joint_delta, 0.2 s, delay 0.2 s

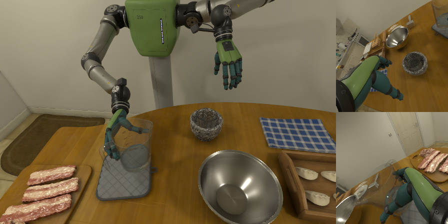R joints 68 6 -76 61 0 -36 143, 780 109 143, 50 78 -38, 85 -52 6, 96, tips 13 -27 112, 21 109 123, 3 102 125, -13 99 122, -27 98 106. L joints -21 109 25 124 71 -68 72, 476 382 219, 1 0 -100, -92 -39 -1, 96, tips 15 9 124, 21 -103 125, 4 -102 125, -13 -103 122, -27 -101 104. Camera 1100 329 587, -73 -20 -66, -21 98 -7

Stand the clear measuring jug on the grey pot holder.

R477511517458494535513500t505536512i499482505m500487500r501495501l500500500 L501500500500500499500500t500499500i500500500m500499500r500500500l500498499
